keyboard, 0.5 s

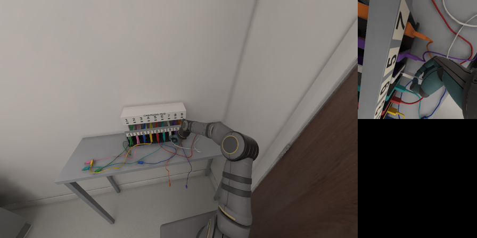R -59 592 567, -87 41 28, 40 91 -7, 0, tips 14 30 91, 16 44 92, 6 37 57. Base. Camera 1504, 0 59 81, 100 0 0

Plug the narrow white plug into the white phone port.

> w4
